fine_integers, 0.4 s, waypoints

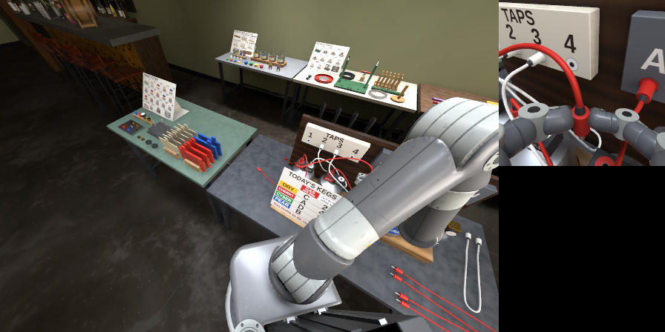R 343 -462 1068, 94 -19 -29, -23 -97 -10, 11, tips 0 -19 157, 30 94 176, 0 15 160, -30 94 176. Base. Camera 15 141 1668, 62 -12 -77, -19 -98 0
34318,-46194,106849,24443,-3794,18375,1099,0,-1931,15710,3035,9387,17598,0,1498,15994,-3034,9442,17601,0,0,0

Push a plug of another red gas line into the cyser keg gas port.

34085,-47592,104767,24427,-3835,18359,0,0,-724,15108,3034,9448,17615,0,-705,14594,-3034,9372,17627,13,0,-5
